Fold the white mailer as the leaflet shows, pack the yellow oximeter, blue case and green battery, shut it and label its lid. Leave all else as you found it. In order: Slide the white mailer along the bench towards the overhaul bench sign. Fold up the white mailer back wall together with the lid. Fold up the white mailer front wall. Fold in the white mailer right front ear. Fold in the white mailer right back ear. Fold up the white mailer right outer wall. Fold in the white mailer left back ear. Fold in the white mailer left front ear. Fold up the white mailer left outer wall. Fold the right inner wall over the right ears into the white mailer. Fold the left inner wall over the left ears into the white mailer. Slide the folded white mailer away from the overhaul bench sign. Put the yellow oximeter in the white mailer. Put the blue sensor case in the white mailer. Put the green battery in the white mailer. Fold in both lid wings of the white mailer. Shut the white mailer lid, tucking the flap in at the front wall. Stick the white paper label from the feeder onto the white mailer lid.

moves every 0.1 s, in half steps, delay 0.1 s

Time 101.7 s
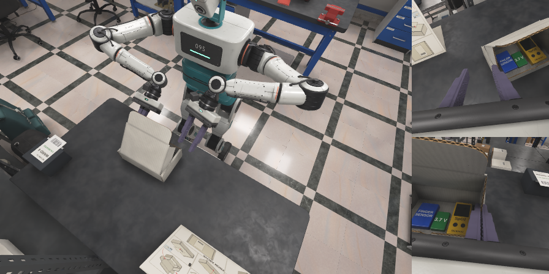C558 R431689362457548423413501549002e397634448 L490670338455575451438513578070e594612357

L478462489485564477500e520486511
L478462489485566479500e510486508
L480464491485566479500e500490504
L480464491487564478500
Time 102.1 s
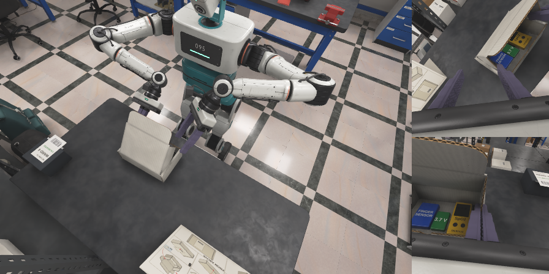C558 R431688362457548423413501549002e397634448 L486661336447579468485529595075e597609359

L476464493487564478500
L468466499491564476500
L454468509499562472500
L433474522509548470500
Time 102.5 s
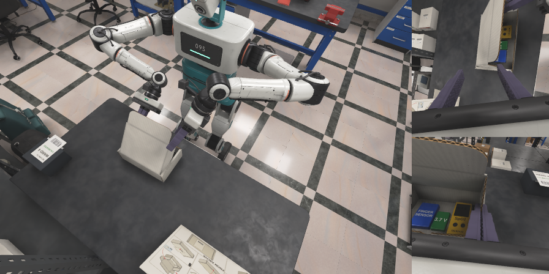C558 R431688362457548423413501550002e397634448 L480654335450586485530533590075e590607357

L417486535517524471500
L415496541523506471500
L419498541523498475500
L427498536519498479500
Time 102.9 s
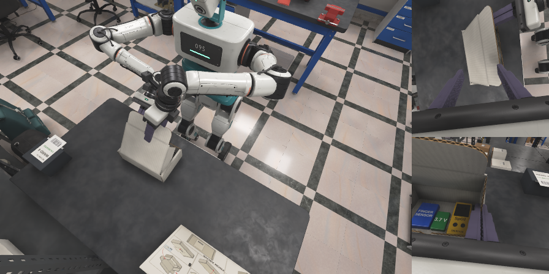C558 R431688362457548424413501549002e397634448 L461652344472596508550507586075e551602358

L455498523510498486500
hold
L502498496500498502500
L502498496
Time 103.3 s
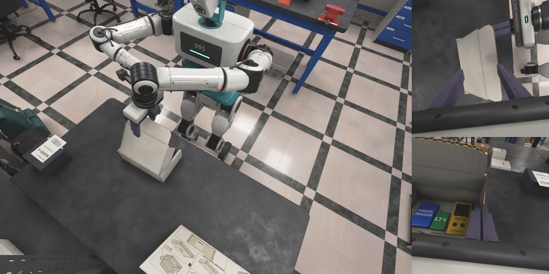C558 R431688362456548424413500550002e397634448 L455651347478597513549500587075e539603361

hold
L498500500
L498516498
L498544498
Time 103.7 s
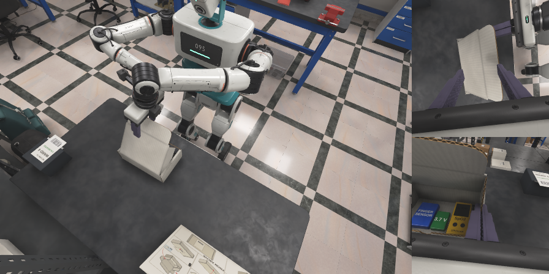C558 R431688362456548424413500550002e397634448 L455651347477597513549500587075e540603361

L502554502e512514488
L506544508
L506542510500498498500
L506546510506498494500
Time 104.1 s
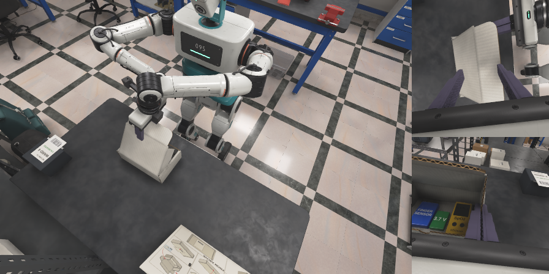C558 R430689362455547424414499551002e397634448 L456660349478596515549498587075e542605359

L504550506510500494500
L500550504510500494500
L498546498504500498495
L494540494494500504500
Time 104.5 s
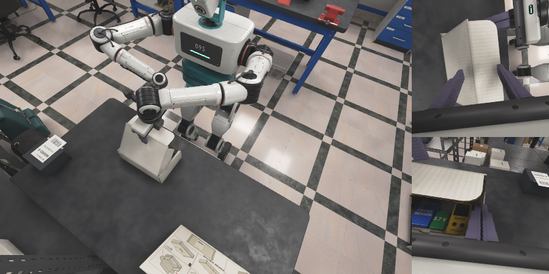C558 R430689362455547424414500551002e397634448 L457671351483596522549488586075e540611358

L494532490480500511483
L492524486465498519500
L494522488459500523485
L493516484455500525500
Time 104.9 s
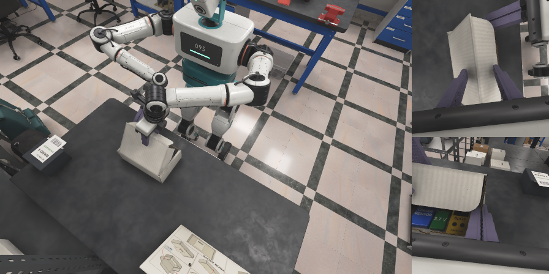C558 R431689362456547423413500550002e397634448 L455675348471596501548514586044e550609356

L492514486455500525490
L491510484455500527490
R500498500498500500516 L492506486459500525490e522472507
L492500486463500521479
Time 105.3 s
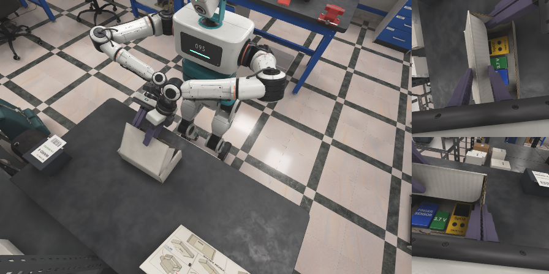C558 R431689362456548424413500550002e397634448 L454676345453583470542551575025e558603356

L494500492474502515500
L498504500486502508500
R509492518506500494500 L502510506494500504504
R526472551520500487500 L506520514494500502500
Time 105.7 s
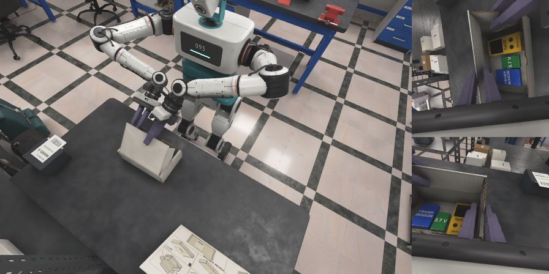C558 R431688363456548424413501550018e397634448 L453676344447574459538564567014e558602357

R510458568531500481500 L511530522496500502514
R466458567535500479500 L513534526502500500500
R428468552525502473512 L513536524506500496508
R413484529507508462500 L513538524508500494500
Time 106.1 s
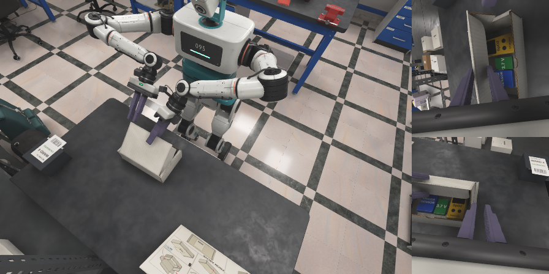C558 R426679377467570437414505551018e390624466 L456682349447574458537565567038e558604355

R408500505489514456500e476522629 L511538522512500492503
R412510489477516453500e488528616 L509538518514500492500e494506500
R416514483474518451500 L511532516522500487520
R417514481472518451500 L513522518537500477500
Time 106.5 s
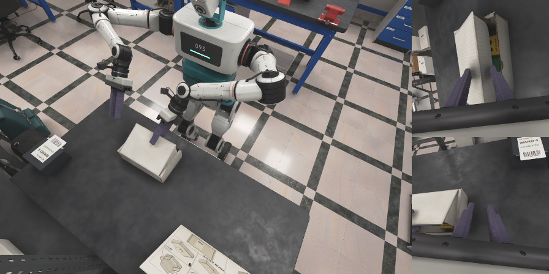C558 R407680376485570431428541557030e386630491 L459689354452581467541554573062e557606355

R415512481470518451500 L511514520539500479513
R417512481470520451500 L511518522524502487500
R421510481471518453500 L507522518512502492500
R424508484473516457500 L506524512508500494500
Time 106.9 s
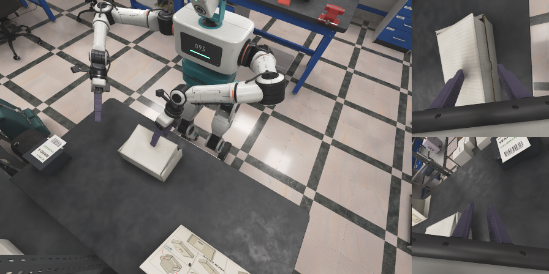C558 R389683372498557418458574552030e388635502 L461693357461591484546535582075e557607355

R426508484475516459500 L502522506508500496500
R430506484477516459500e502536496 L502522504
R432506486477516461500e504554494 L502522502
R428510486475516459500e506564488 L500520502
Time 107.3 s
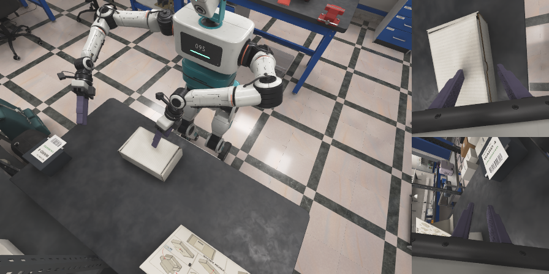C558 R373684369503541409490591541030e388643502 L461697358462592487547531583075e556609354

R418510483473518455500e511574478
R432508488477514463500e513566480 L500484498502500500500
R466504497489508482500e508534492 L502440492506500502500
L503424470516498511460
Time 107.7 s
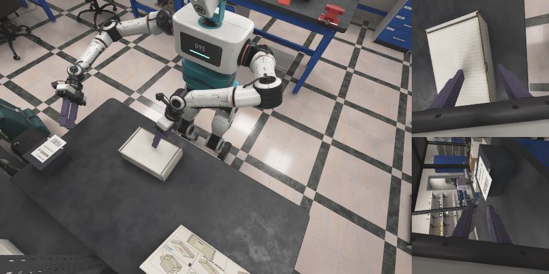C558 R359686367503527404516595527030e390654498 L461695358462592487546531583075e556609354

L506444440529498523460
L509472416541498531460
L509484406545496533460
L511486408545496535460
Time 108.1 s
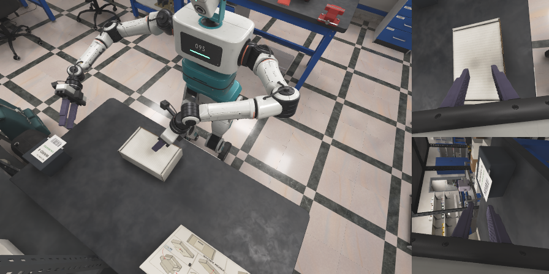C558 R360686366502527404517595527030e390655498 L463683341444582512539514591035e574621350

L511484408543496535465
L510486428533498529500
L503492466516500515500
L498498494
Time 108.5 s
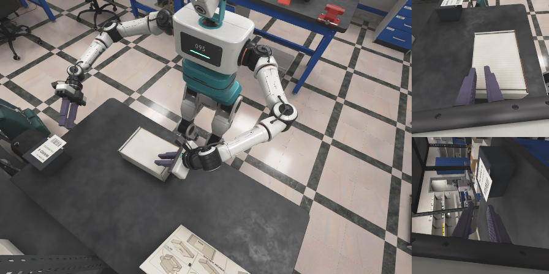C558 R360686366502527404517595527030e390655498 L465681327429564529537499593000e576635350

hold
hold
hold
hold
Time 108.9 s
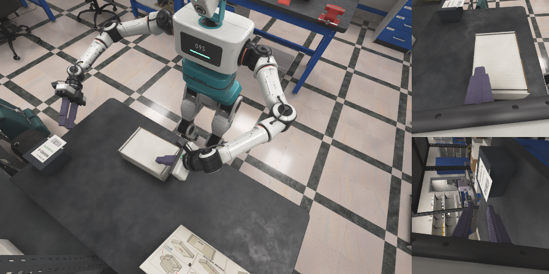C558 R360686366502527404517595527030e390655498 L465681327429564528537500593000e576635350

R495516484484512513500
R487534470469524525500e540608485
R479544465467530525500e565638470
R469536467473532521500e582634449
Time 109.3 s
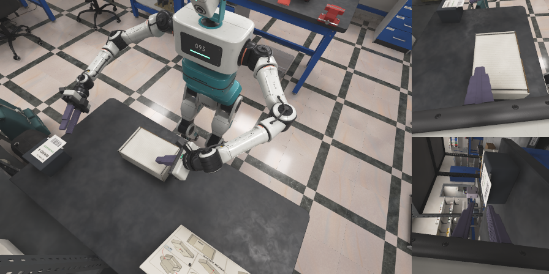C558 R358690362489512401508599511030e394666497 L465681327429564528537500593000e576635350

R469526465484528513500e566592440
R471514463494522506470e536544445
R483502473e513516464
R494500490500504500500e504504488
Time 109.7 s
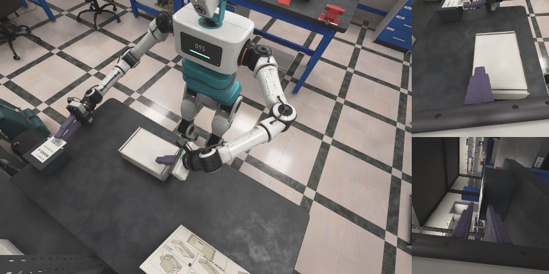C558 R352695354471500404500600500030e407686484 L465681327429564528537500593000e576635350

Re500500498
hold
hold
R502502500
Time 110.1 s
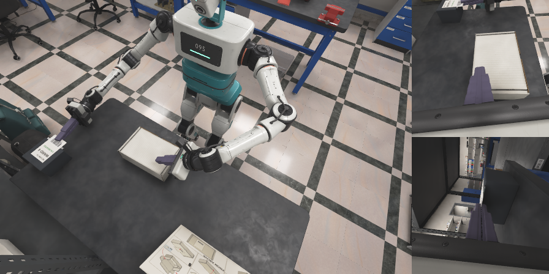C558 R351694354470500404500600500000e407686484 L465681327429564528537500593000e576635350

R506494508 L500500500
R513482518
R527460543
R538444557
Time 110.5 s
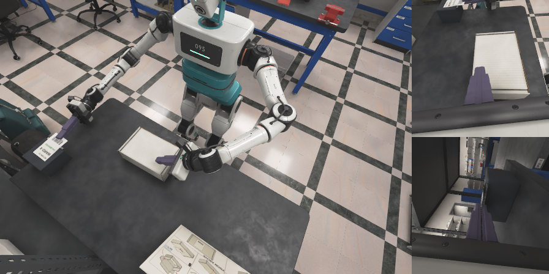C558 R354692357470500404500600500000e406685487 L465681327429564528537500593000e576635350

R560448552
R581458539502498498500
R598474515504498498500
R606490495504498498500
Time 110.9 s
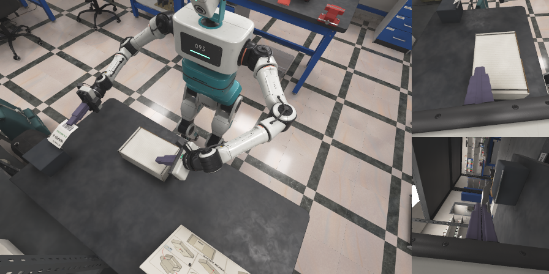C558 R371681367471502404501600502000e404679505 L465681327429564528537500593000e576635350

R607500485504498496500
R607500483504496496500
R609500483504496498500
R609502485504498498500
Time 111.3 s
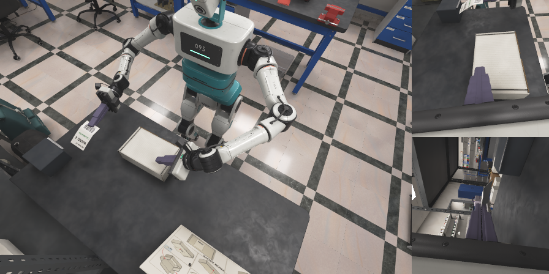C558 R392681364472506404503600505000e405681504 L465681327429564528537500593000e576635350

R609500483506498496500
R607500483506496496500
R607502485504496496500
R609502485504498498500
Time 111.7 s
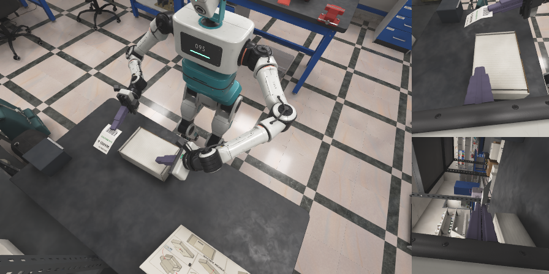C558 R416681361474511404506599509000e410688497 L465681327429564528537500593000e576634350

R609500483506498498500e544538443
R607500483506498496500e548534442
R607502485504498496500e556536442
R603502485504498496500e562534446
